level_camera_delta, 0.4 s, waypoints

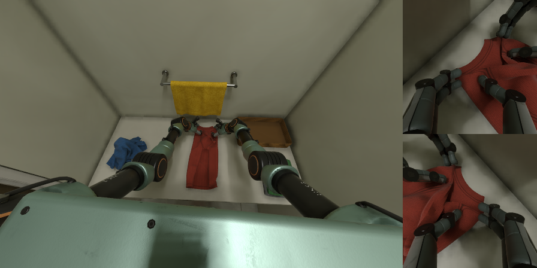R 93 769 527, -45 79 42, 56 -11 82, 29, tips 0 -24 145, 12 23 146, -12 23 147. L -20 770 543, 43 80 43, 59 11 -80, 29, tips 0 24 145, 12 -23 146, -12 -23 147. Base. Head 5 57. Camera 790, 0 84 54, 100 0 0

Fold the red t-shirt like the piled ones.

R499503500501501499487t500508500i500492500m500492500 L501503500500499500488t500494500i500508500m500507500 B500500500
